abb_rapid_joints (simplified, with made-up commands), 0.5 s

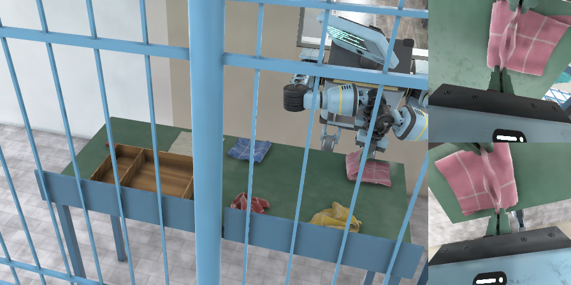R joints 127 8 -84 106 95 -98 97, 397 31 94, 4 -4 -100, 3 -100 4, 3. L joints 118 20 -74 95 91 -97 -105, 508 32 95, -1 -16 -99, -2 99 -16, 3. Torso joints 341. Base. Camera 2028 -111 1170, -78 -24 -58, -29 96 0
T_ROB_R: MoveAbsJ [127.4,7.6,-83.7,106.1,95.4,-97.9,97.3], v10, fine, tool0;
T_ROB_R: g_MoveTo 2.6;
T_ROB_L: MoveAbsJ [117.8,20.4,-73.5,94.8,90.7,-96.8,-104.6], v10, fine, tool0;
T_ROB_L: g_MoveTo 3.1;
Set_torso [341.5];
Set_base [0.0,0.0,0.0];

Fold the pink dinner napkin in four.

T_ROB_R: MoveAbsJ [126.8,3.9,-84.7,103.0,94.2,-97.5,97.6], v50, fine, tool0;
T_ROB_R: g_MoveTo 0.0;
T_ROB_L: MoveAbsJ [116.0,24.3,-72.8,98.1,90.3,-95.6,-105.7], v50, fine, tool0;
T_ROB_L: g_MoveTo 0.0;
Set_base [0.0,-0.1,0.0];
